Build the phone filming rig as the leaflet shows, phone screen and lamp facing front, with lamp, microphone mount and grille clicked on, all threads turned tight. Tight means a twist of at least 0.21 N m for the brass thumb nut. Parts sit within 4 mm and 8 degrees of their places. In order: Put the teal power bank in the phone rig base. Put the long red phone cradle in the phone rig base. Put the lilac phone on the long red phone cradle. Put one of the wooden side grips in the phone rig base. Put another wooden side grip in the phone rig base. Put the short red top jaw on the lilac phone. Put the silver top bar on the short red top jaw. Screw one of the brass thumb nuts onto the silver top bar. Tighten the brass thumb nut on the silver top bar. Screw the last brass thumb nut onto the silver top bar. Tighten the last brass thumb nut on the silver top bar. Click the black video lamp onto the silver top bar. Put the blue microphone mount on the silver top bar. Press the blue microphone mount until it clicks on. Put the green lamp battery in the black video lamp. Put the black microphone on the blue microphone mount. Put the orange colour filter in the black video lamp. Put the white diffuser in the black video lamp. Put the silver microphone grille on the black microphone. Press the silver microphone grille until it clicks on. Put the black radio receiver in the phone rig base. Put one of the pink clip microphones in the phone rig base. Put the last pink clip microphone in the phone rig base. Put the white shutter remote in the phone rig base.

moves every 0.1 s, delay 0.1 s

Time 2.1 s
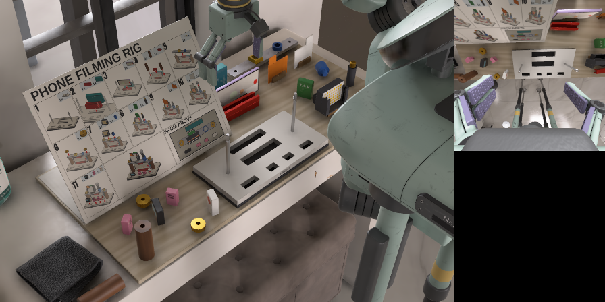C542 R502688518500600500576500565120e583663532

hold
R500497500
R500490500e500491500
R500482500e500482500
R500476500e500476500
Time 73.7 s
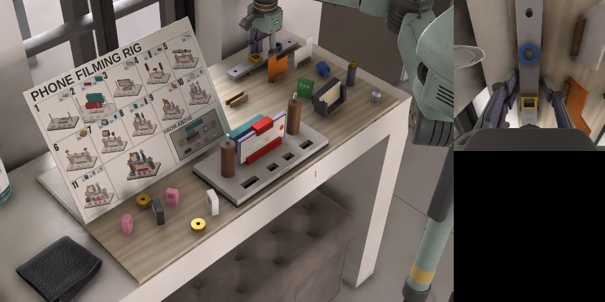C542 R524751623500600500567500426046e606695586

hold
hold
hold
hold
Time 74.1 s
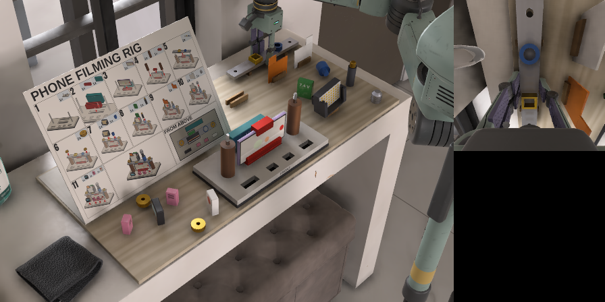C542 R524751623500600500567500426034e606695586

R500499500500500500490
hold
hold
hold
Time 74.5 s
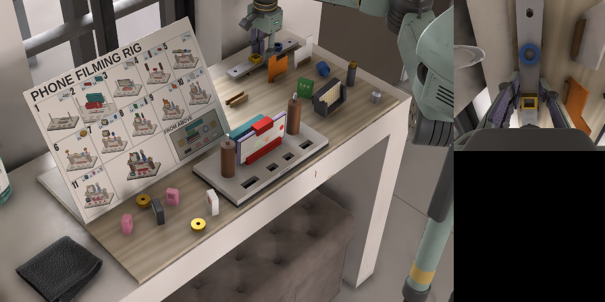C542 R524751623500600500567500426033e606695586

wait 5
R500483499
R500466498
R499455493
R499457485
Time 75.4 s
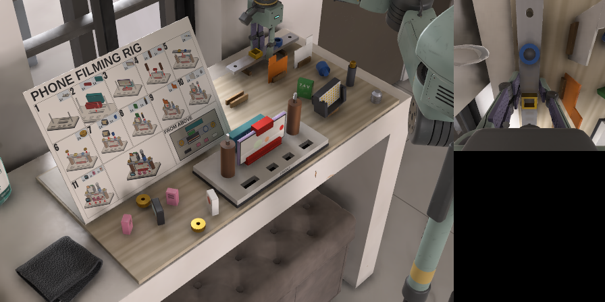C542 R524744623500600500567500426033e606692585

R499463475
R498470466
R498478456
R497484450
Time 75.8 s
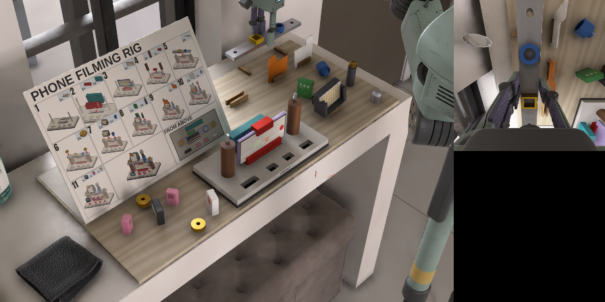C542 R523729613500600500567500426033e607684584

R497487446
R497488444e502496499
R497488444e500495499
R497489445
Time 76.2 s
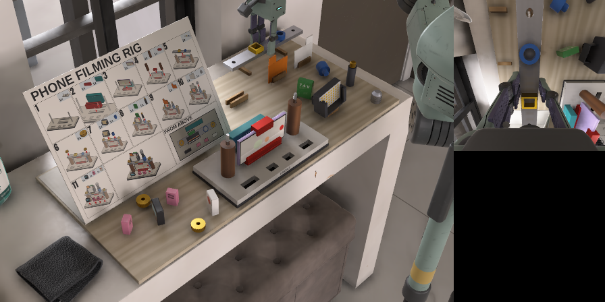C542 R522723595500600501567500426033e610680583

R496488444
R496488444
R496487444
R496487444
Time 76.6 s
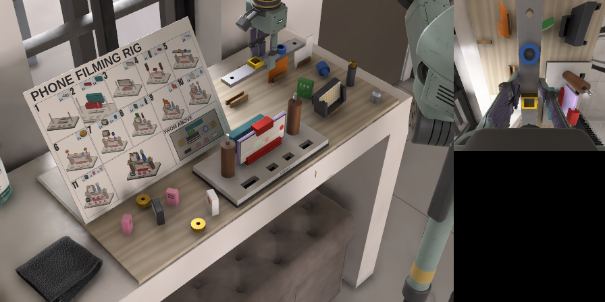C542 R521718569500600501567500426033e608676582

R496488444
R496488444
R496489445
R497490447
